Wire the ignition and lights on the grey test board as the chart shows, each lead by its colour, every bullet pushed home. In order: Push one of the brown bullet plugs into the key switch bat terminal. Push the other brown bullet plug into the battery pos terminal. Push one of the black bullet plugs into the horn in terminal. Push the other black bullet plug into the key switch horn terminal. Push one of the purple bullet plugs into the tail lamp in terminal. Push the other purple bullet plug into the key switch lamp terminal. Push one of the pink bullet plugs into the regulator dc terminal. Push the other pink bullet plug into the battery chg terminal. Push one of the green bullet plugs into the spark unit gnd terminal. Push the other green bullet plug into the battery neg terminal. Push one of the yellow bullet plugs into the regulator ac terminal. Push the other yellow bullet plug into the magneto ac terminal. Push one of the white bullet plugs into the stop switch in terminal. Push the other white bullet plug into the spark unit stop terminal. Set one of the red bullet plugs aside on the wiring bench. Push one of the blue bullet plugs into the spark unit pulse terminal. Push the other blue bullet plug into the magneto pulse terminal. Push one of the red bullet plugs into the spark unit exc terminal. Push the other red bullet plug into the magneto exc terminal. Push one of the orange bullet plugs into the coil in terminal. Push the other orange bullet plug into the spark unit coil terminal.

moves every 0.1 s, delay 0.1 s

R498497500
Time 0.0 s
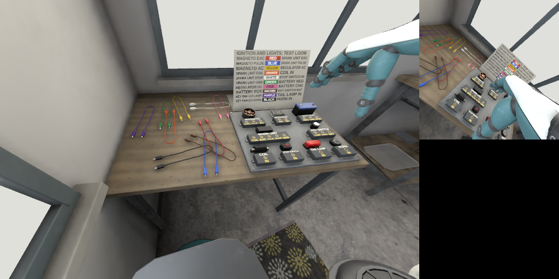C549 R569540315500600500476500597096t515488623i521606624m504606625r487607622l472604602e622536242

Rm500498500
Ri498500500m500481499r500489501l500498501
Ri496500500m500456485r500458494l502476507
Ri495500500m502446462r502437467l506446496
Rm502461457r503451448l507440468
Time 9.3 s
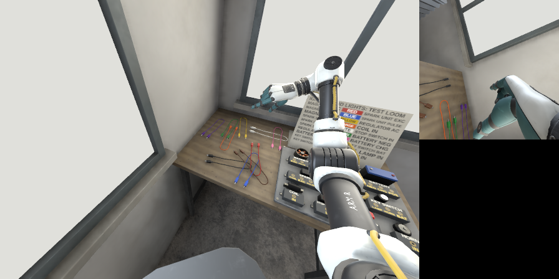C543 R558580382457582538411468469062t515494624i515597626m506544574r490540567l479539560e582579306

R489545493509494492500t500507500i500494499
R487554492511492491500i500491499
R486559492511491490500t500503498i500489500
R487558492511491490500t500509500i500489500
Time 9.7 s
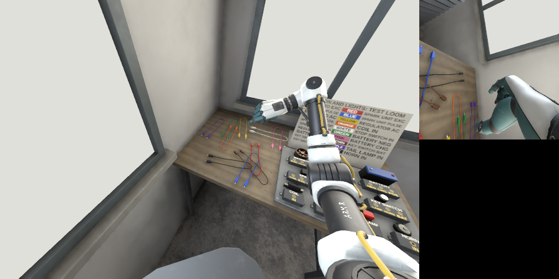C543 R554599380463582544411482458046t515504625i515585625m506544574r490540567l479539560e584590300

R488553493510492491500t500511500i500488500
R491541494509493493500t500511500i500488500
R493528496506494496500t500509500i500494500
R495518497504496497500t500509500i500494500
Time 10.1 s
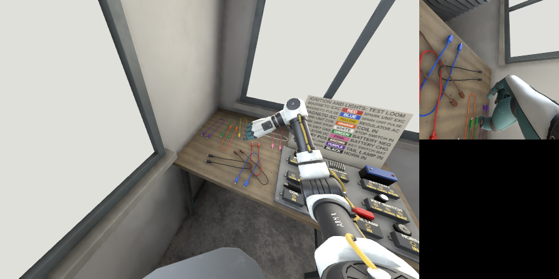C543 R551619379467579551415498448026t515516625i515570626m506544574r490540567l479539560e582601295

R497508498t500510500
Rt501510498i501486497m500500499r500500498l500500499
Rt500504500i500499500m501500500r500500499l500499500
Ri499503500m500500501
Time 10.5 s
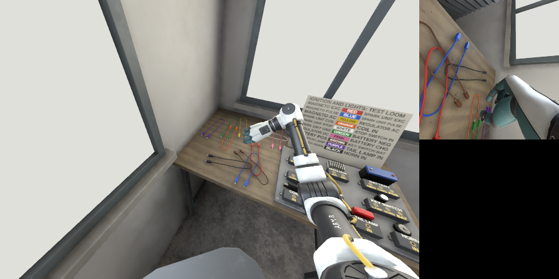C543 R550623379467579552416501446010t516528624i516561624m506544574r490540566l479539559e580604293

Rm500500501l500500501
hold
R499499499
R499504499
R498510500500501500500
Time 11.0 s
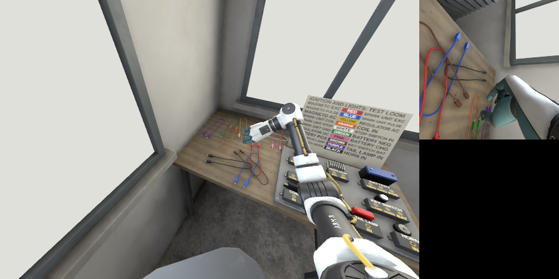C543 R550623379467579552416501446013t515527625i515566625m506544575r490540566l479539560e580603293

R498522501
R498531502500502500500
R497537503500502500500
R497537503500503500500
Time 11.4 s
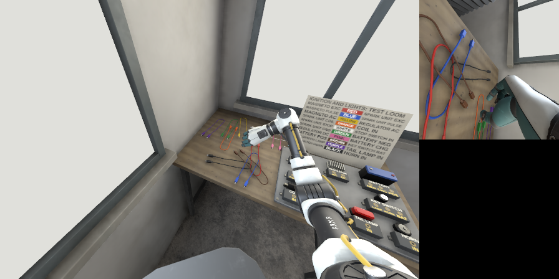C543 R549631380468579552415500447013t515527625i515566625m506544575r490540566l479539560e578606293

R497530502
R498523501
R498515501
R498510500
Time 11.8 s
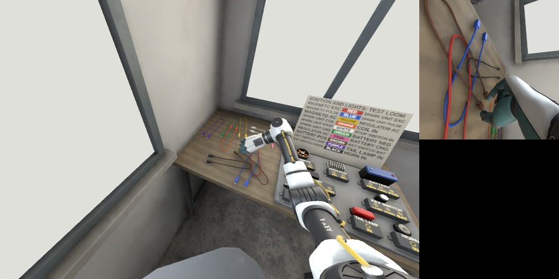C543 R549644381469579553414500449013t515527625i515566625m506544575r490540566l479539560e575609292

R499505500
R500503499
hold
Rt501500500
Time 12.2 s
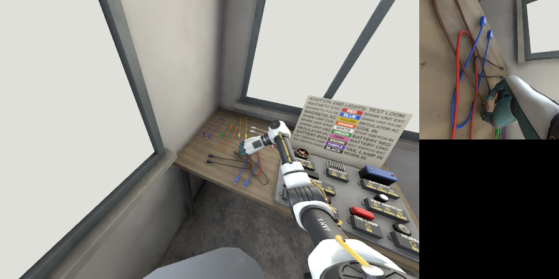C543 R548647382469579553414501449013t514527625i515567625m506544575r490540566l479539560e573610293

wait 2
R499501499t502500500
R500500498i500499501
hold
R501500498
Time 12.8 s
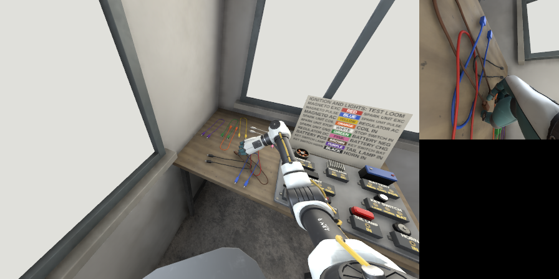C543 R549647382469579553414500449013t514527624i515566625m506544575r490540566l479539560e573610293

R501500498i501500500
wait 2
Rt501505500i501493500
Rt500505500
Rt500505500i501492499
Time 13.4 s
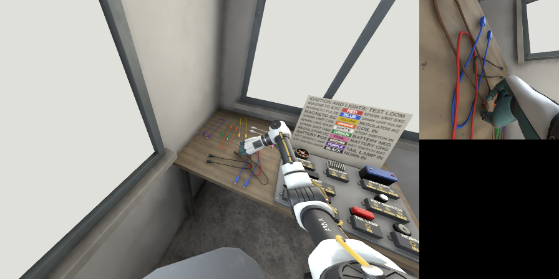C543 R549647381468579553414500449010t515529625i515565626m506544575r490540566l479539560e574610293

Rt500505500i501490499
Rt500505500
Rt500505500i501491499
Rt500501500i501491499
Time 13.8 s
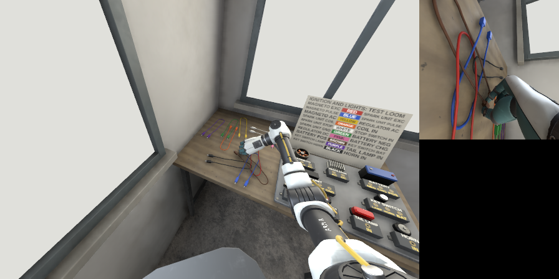C543 R549647381468579553414500449002t515535625i515560627m506544575r490540566l479539560e574610293

Rt501505498i502489497m500500499l500500499
Rt501511496i503485494m500500497r500500497l501500497
Rt501515495i503482493
Rt501515495m500500497r500500497l501501497
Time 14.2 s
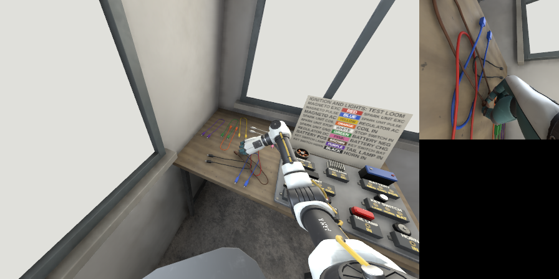C543 R549647381468579553414500449000t515536624i516558626m506544573r490540564l479539558e574610293

Rm500500497r500500497l501500497
Rm500500497l500500498
Rm500500497r500500497l500500498
hold
Rt502514495m500500497r500501497l500501498
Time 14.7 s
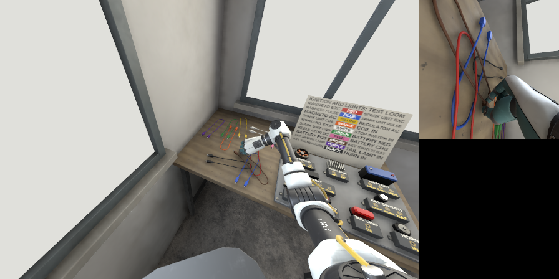C543 R549647381468579553414500449000t515536624i516558626m506544568r490540560l479540554e574610293

R501499499
R501497499m500500497l500501498
R506495502
R510495505m500501497r500501499l500501499
R508497504t501510497i502487496l500501499
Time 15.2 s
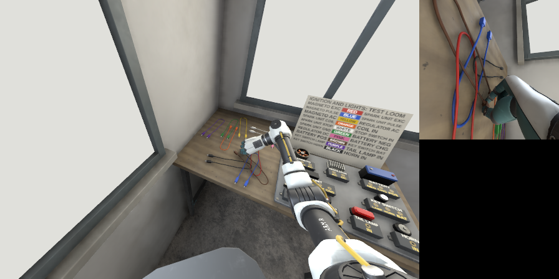C543 R550647382469579553414500449000t515536624i516557626m507544565r490541557l478541552e574609293

R503500501t501506498i502491497r499502499
Rt501507498m500500501r499501500l501500500
Rl501499501
Ri501491497r500500501
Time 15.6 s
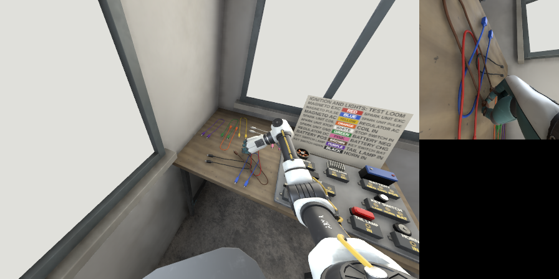C543 R552647383469579553414500449001t515535624i516557626m507545563r490542556l478542551e574607294

Rm500499501
Rl500500501
hold
Rt501504499i501496499
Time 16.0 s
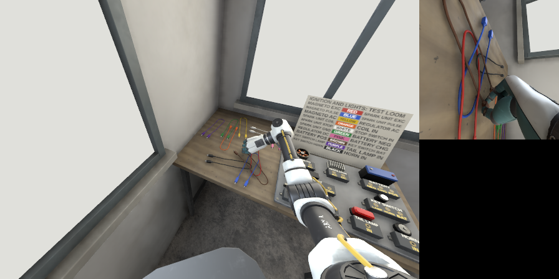C543 R552647383469579553414500449001t515535624i516557626m507544565r490542557l478541552e574607294

Rt500501500i501500500m500501500l500500499
Rt500498500i500502500
Rt500496500i499504500
Rt500496500
